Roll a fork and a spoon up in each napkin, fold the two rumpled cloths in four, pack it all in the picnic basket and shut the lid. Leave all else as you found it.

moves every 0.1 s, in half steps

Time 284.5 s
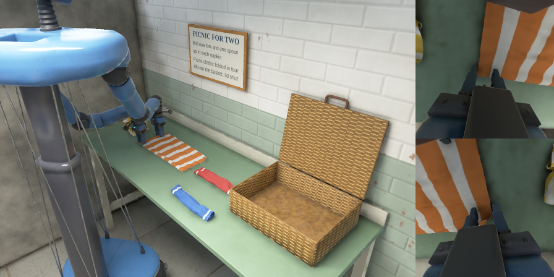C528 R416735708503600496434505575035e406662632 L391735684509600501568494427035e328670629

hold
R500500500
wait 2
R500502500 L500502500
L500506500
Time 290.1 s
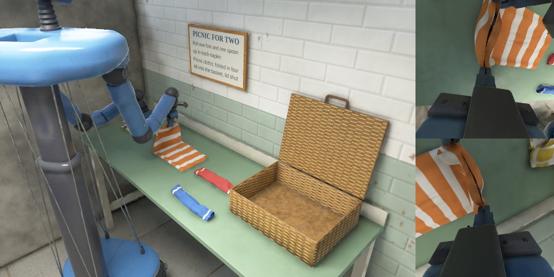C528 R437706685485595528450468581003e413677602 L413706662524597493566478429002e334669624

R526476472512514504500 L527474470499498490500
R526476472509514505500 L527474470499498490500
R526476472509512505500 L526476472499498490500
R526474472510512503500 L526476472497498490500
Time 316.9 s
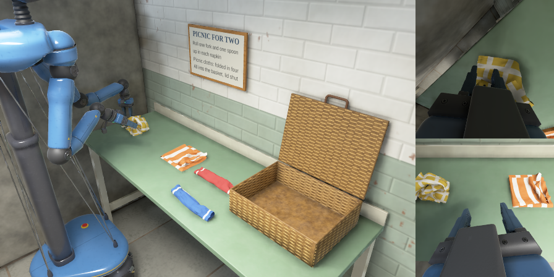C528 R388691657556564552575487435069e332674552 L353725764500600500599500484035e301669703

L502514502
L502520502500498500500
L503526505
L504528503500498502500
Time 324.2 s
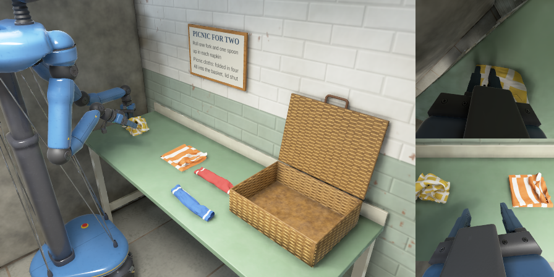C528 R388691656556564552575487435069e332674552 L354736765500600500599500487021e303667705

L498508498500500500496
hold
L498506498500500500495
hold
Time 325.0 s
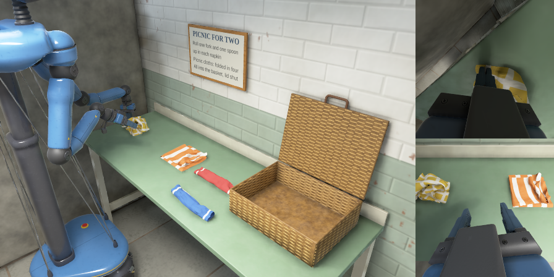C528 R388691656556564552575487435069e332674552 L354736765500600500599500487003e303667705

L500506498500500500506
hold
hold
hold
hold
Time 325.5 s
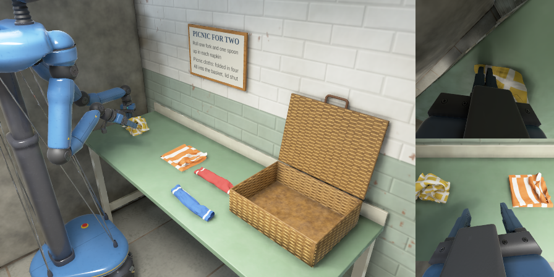C528 R388691656556564552575487435069e332674552 L355736765500600500599500487008e303667705

hold
L498508498498500500497
hold
L498506498
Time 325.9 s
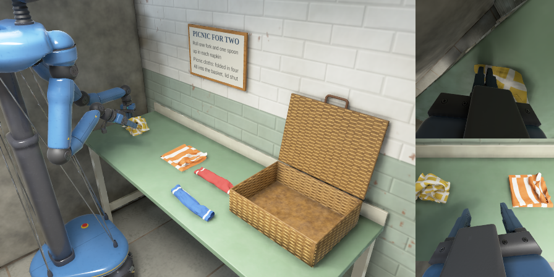C528 R388691656556564552575487435069e332674552 L355736765500600500599500487008e303667705

hold
hold
L498508500500500502507
hold
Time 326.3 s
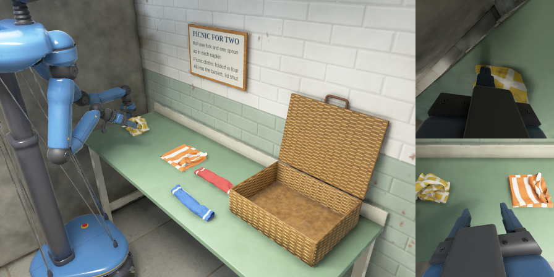C528 R388691656556564552575487435069e332674552 L355736765500600500599500486000e303667705

hold
L498506500
hold
L498508498500500500497
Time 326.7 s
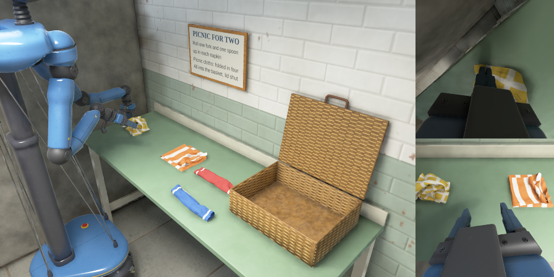C528 R388691656556564552575487435069e332674552 L355736765500600500599500487004e303667705

hold
hold
hold
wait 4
L498502500
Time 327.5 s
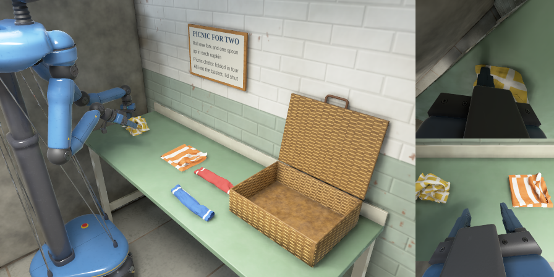C528 R388691656556564552575487435069e332674552 L355736765500600500599500486000e303667705

L498502500498498500510
L498500500498498500506
L500494498500500500514
L502488498
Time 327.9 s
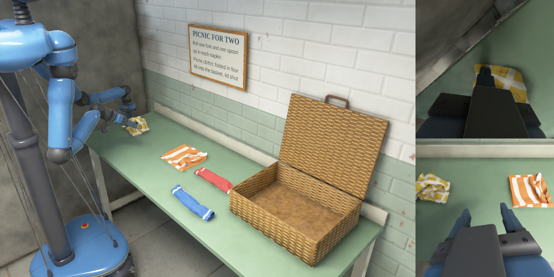C528 R388691657556564552575487435069e332674552 L355735765500600500599500487002e303667705

L504484499500500500532
L506484499
L508486499500498500540
L508490499500498500528
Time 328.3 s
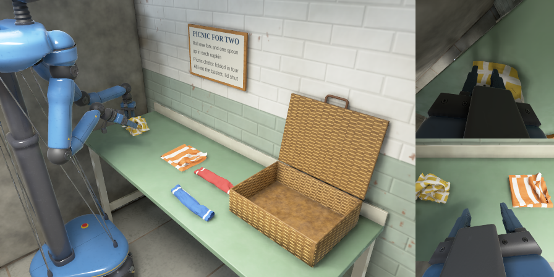C528 R388691657556564552575487435069e332674552 L356732765500600500599500488039e303667705

L506492499500500500518
L504494499
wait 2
L500498500
hold
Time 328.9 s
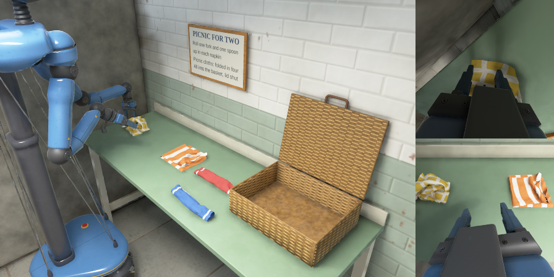C528 R388691657556564552575487435069e332674552 L357731765500600500599500488050e304667705

hold
L500502500
L500506500
L498510500
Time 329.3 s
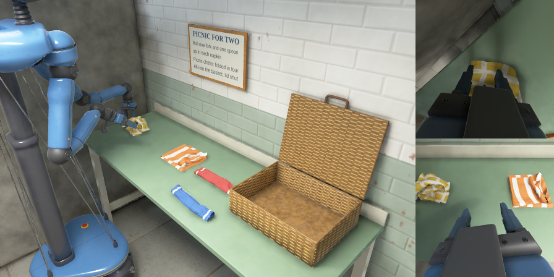C528 R388691657556564552575487435069e332674552 L357732765500600500599500488050e304667705

L498512500
L498514500
L498514502500502500500
L498510502
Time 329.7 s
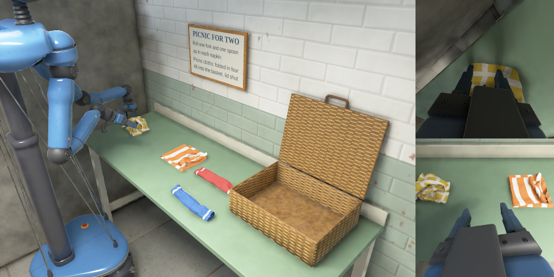C528 R388691657556564552575487435069e332674552 L356735765500600499599500487050e304667706

L500506500
L500502500
hold
hold
L500502500
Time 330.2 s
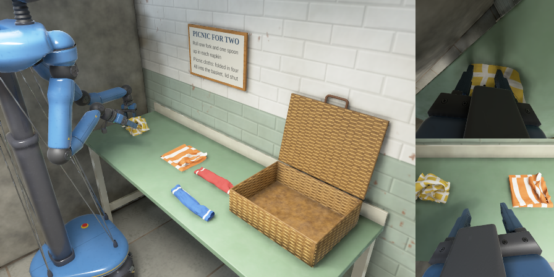C528 R388691657556564552575487435069e332674552 L356735765500600500599500487050e304666706

L500506500
L500508500
L500510500
hold
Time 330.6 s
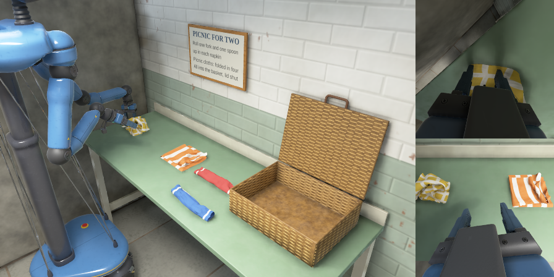C528 R388691656556564552575487435069e332674552 L356736765500600500599500487050e304666706

hold
hold
R502500502
L498510498500500500495
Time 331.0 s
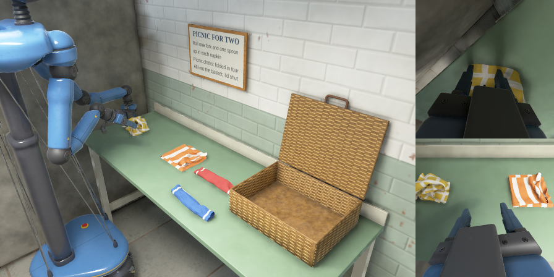C528 R388691656556564552575487435069e332674552 L356736765500600500599500487050e304666706

hold
hold
hold
L498510498498500500495
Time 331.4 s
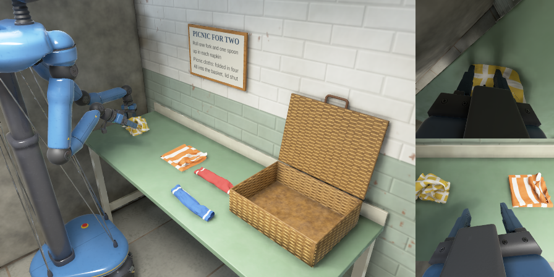C528 R388691656556564552575487435069e332674552 L356736765500600500599500487045e304666706

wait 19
L498512498
hold
L498510498
hold
hold
hold
hold
hold
hold
hold
hold
hold
hold
hold
hold
L498512498
hold
L498510498
hold
hold
hold
hold
hold
hold
hold
hold
L498512498
hold
L498510498
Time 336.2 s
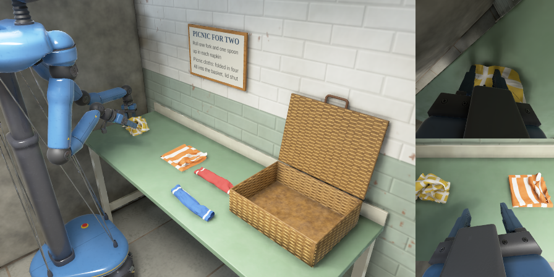C528 R388691656556564552575487435069e332674552 L356736765500600500599500487041e304666706

hold
L498510498500500500495
hold
hold
hold
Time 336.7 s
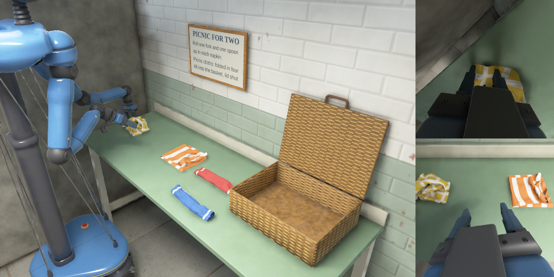C528 R388691656556564552575487435069e332674552 L356736765500600501599500487040e304667706

L498510500498500502497
hold
hold
hold
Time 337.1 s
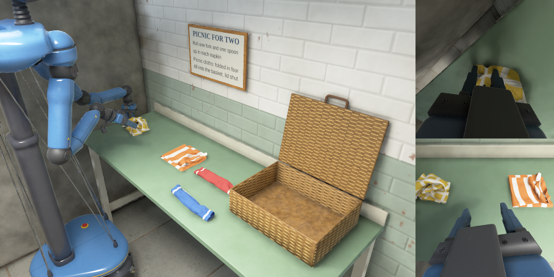C528 R388691656556564552575487435069e332674552 L356736765500600500599500487033e304666706

L498510498500500500497
hold
hold
L498512498
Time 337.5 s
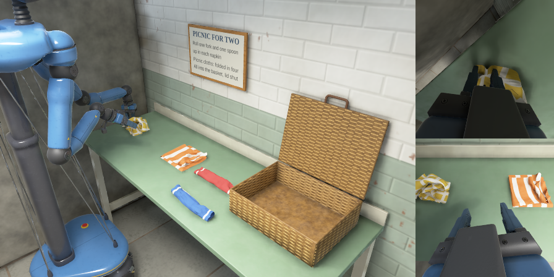C528 R388691656556564552575487435069e332674552 L357736765500600500599500487030e304666706

L498510498498500500495
hold
hold
hold
L498512498500500502495
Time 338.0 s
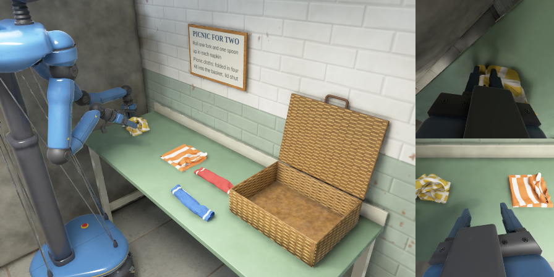C528 R388691656556564552575487435069e332674552 L357736765500600500599500487025e304666706

hold
L498510498498500500497
hold
hold
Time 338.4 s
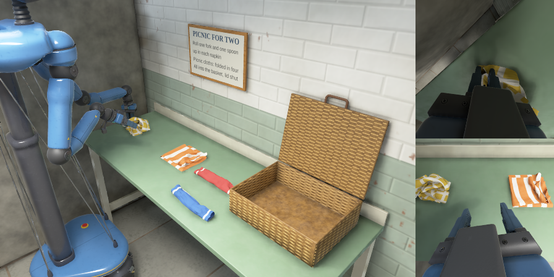C528 R388691656556564552575487435069e332674552 L357736765500600500599500487018e304666706

hold
L498510500500498502497
hold
hold
hold
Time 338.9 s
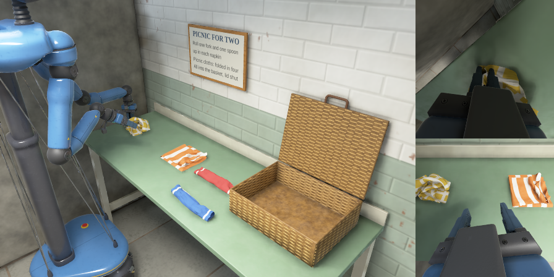C528 R388691656556564552575487435069e332674552 L357736765500600500599500487015e304666706

L498510498500500500495
hold
hold
hold
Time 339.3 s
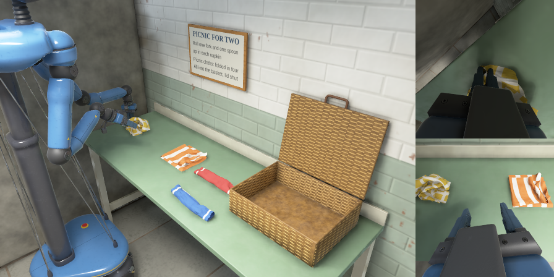C528 R388691656556564552575487435069e332674552 L357736765500600501599500488011e304666706

L496510497498502502497
hold
hold
hold
L498510500500500500497
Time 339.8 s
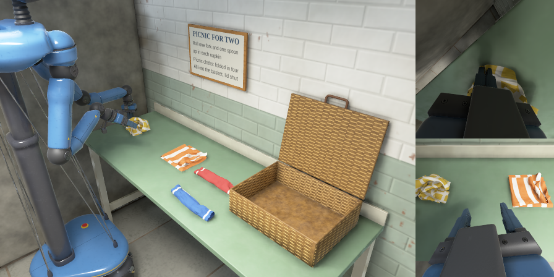C528 R388691656556564552575487435069e332674552 L357736765500600500599500487006e304666706

hold
L496510497
hold
hold
